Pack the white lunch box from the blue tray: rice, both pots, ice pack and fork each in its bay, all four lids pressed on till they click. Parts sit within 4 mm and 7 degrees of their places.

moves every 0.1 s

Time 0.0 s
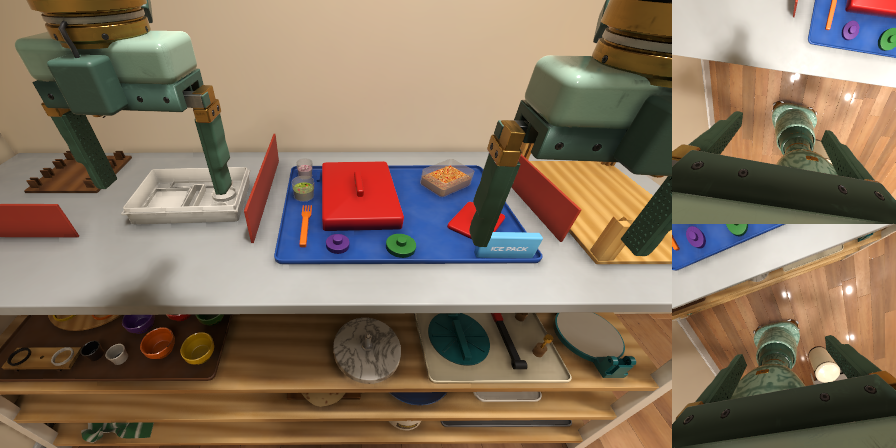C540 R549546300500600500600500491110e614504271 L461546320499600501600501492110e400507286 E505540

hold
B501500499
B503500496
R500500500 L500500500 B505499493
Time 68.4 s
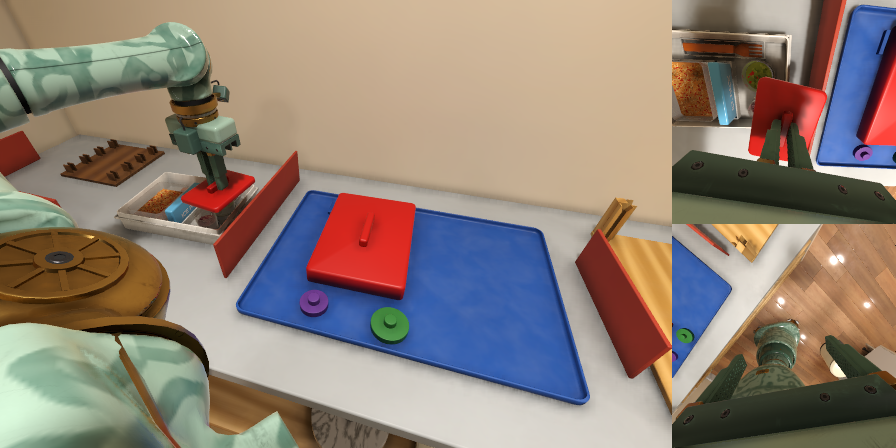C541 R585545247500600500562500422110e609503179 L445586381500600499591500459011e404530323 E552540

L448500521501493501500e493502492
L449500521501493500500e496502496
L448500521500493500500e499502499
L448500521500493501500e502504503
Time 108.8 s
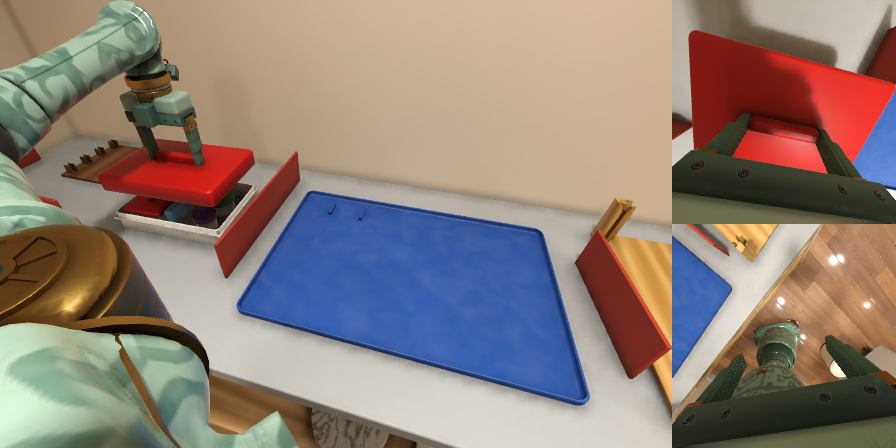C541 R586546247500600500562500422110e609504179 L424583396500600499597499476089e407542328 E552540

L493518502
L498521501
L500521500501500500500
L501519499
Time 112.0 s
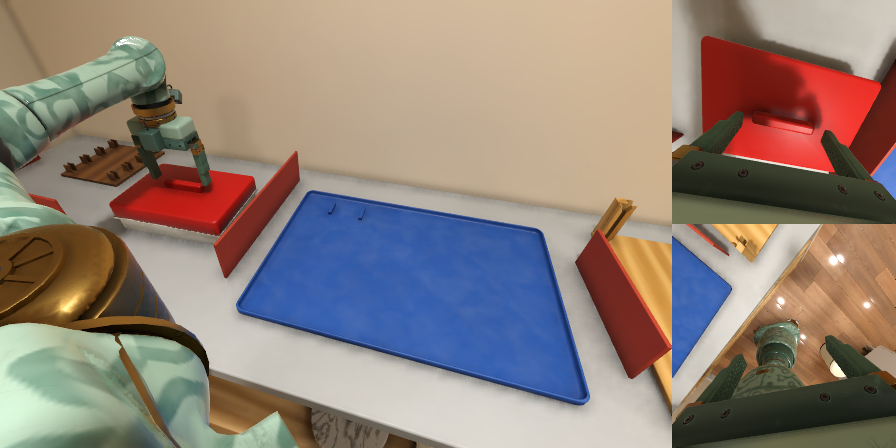C541 R585545247500600500562500422110e609503179 L422592396500600500597500476108e405543326 E552540

L497467489
L494469479
L491475470499500500500e484496477
L490481466e483496474
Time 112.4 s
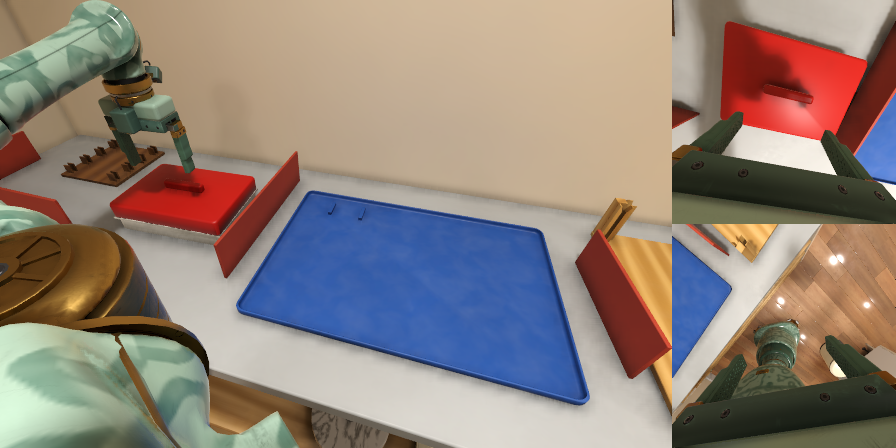C541 R586545247500600500562500422110e609504179 L420580386500600501597500476108e400541320 E552540

L491486467e485495475
L493491474e489495480
L495494483e493496487
L498497491e497497494
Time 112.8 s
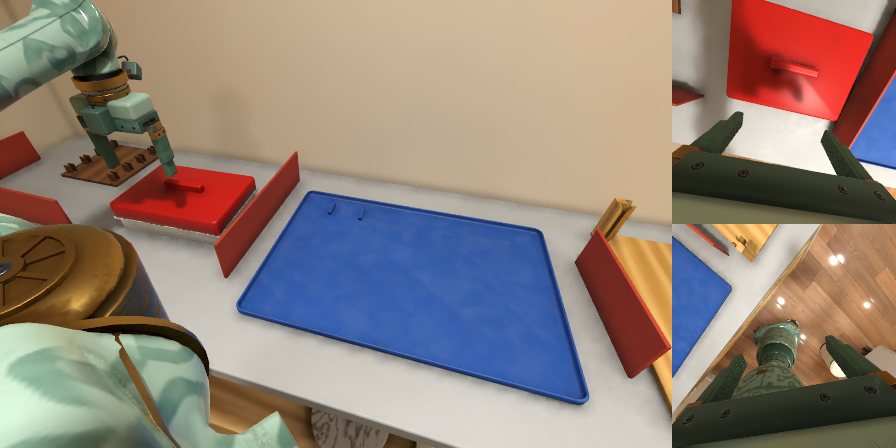C541 R586546247500600500562500422110e609504179 L417576377500600501597501476108e395540311 E552540

Le499499498
L500500499499500500500
hold
hold
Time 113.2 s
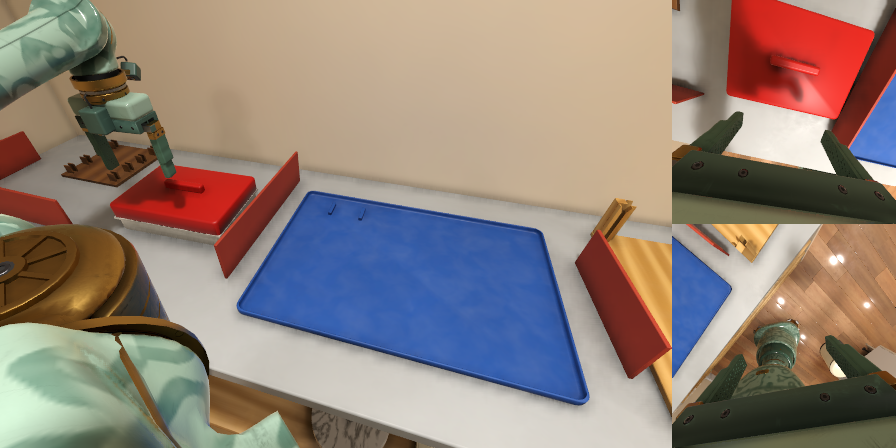C541 R586546247500600500562500422110e609504179 L417576377500600500597500476108e395539310 E552540

hold
hold
hold
hold
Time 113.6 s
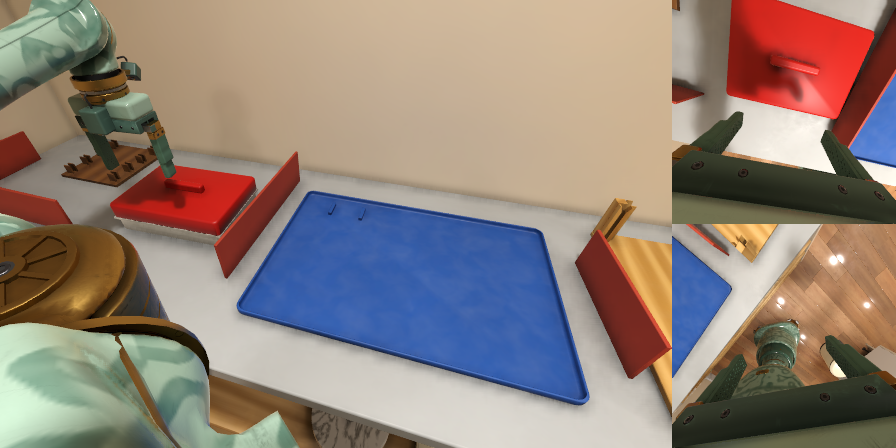C541 R586546247500600500562500422110e609504179 L417576377500600500597500476108e395539310 E552540

hold
hold
hold
hold
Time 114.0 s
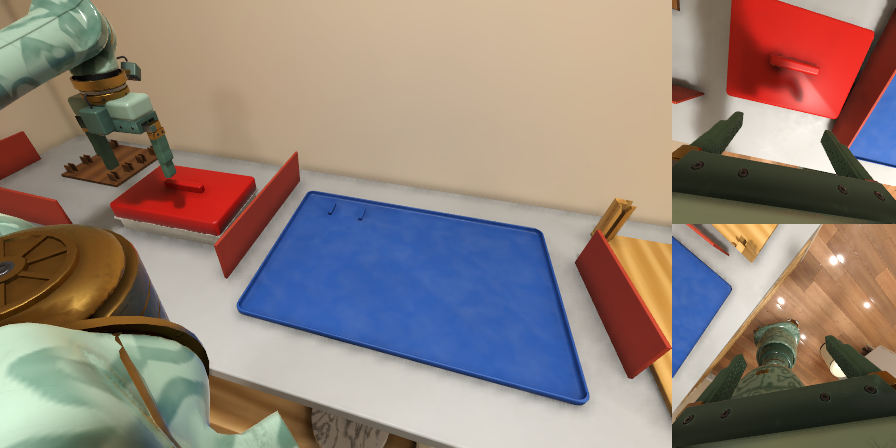C541 R586546247500600500562500422110e609504179 L417576377500600500597500476108e395539310 E552540

hold
hold
hold
hold
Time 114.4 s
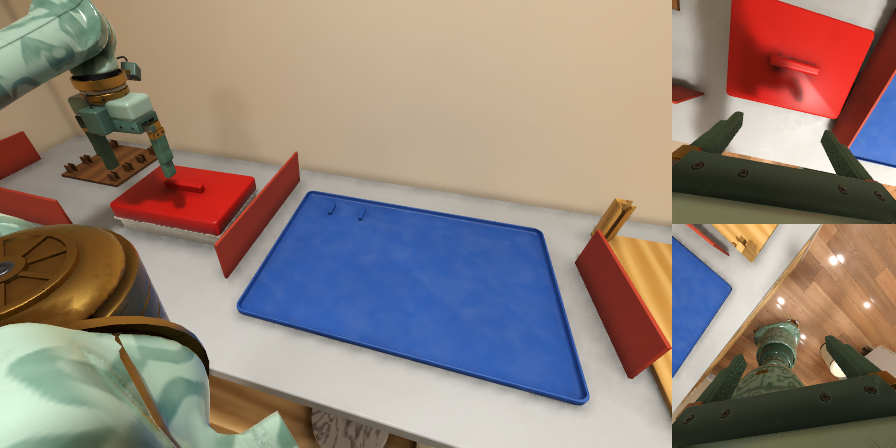C541 R586546247500600500562500422110e609504179 L417576377500600500597500476108e395539310 E552540

done
